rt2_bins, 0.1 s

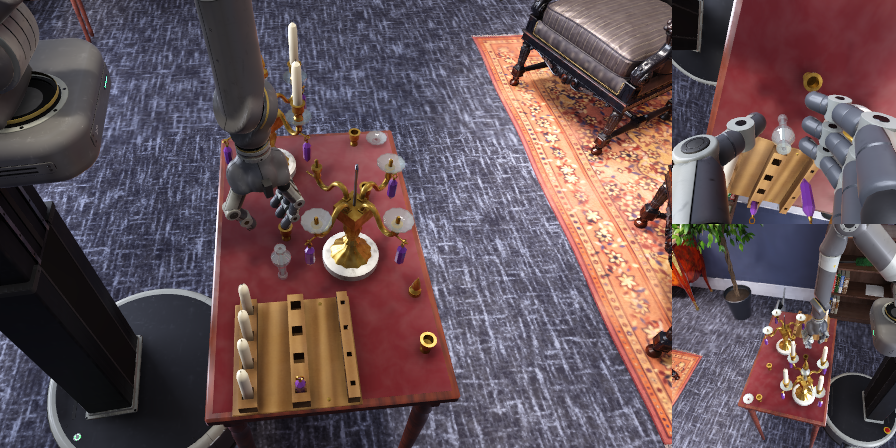R 409 -33 135, 3 1 -100, 96 27 3, 41, tips 0 -33 176, 30 31 178, 0 31 178, -30 31 178. Base. Camera 421 -699 917, 12 62 -78, 98 -17 2

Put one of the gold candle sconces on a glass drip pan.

0 135 136 115 128 128 128 186 128 128 128 128 128 128 128 128 128 128 128 128 128 128 128
